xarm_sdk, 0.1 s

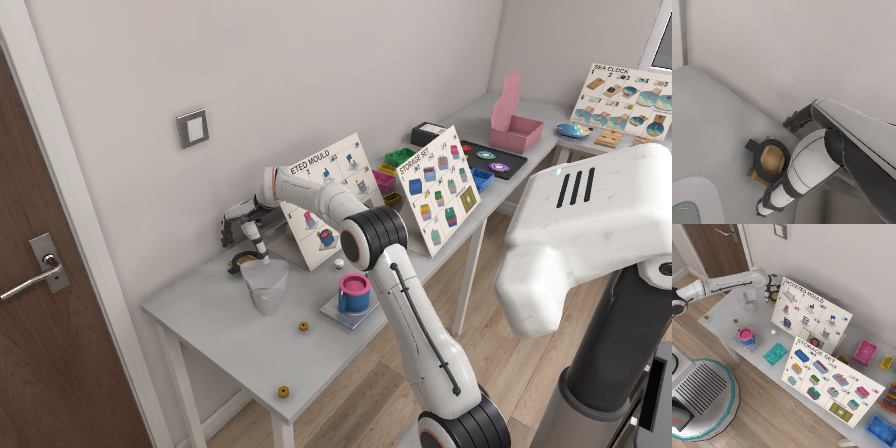R 825 -227 59, -1 0 -100, 100 -1 -1, 136, tips 21 -16 175, 33 147 177, 9 149 178, -14 57 94, -30 55 85. Base. Camera -31 475 879, 50 -66 -56, -80 -61 1
arm.set_servo_cartesian([825.4, -227.2, 59.5, -179.6, 0.1, 89.5])
arm.set_gripper_position(850)
arm.move_thumb(21.4, -15.9, 175.1)
arm.move_index(33.4, 147.4, 177.5)
arm.move_middle(8.8, 148.8, 178.2)
arm.move_ring(-14.4, 57.2, 93.7)
arm.move_little(-30.0, 55.3, 84.7)
base.move(0.0, 0.0, 0.0)

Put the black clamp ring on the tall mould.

arm.set_servo_cartesian([824.3, -228.0, 49.3, -179.9, -0.3, 89.0])
arm.set_gripper_position(794)
arm.move_thumb(21.4, -3.9, 177.1)
arm.move_index(33.4, 139.4, 178.5)
arm.move_middle(8.8, 141.8, 178.2)
arm.move_ring(-14.5, 57.3, 93.1)
arm.move_little(-29.5, 55.3, 84.5)
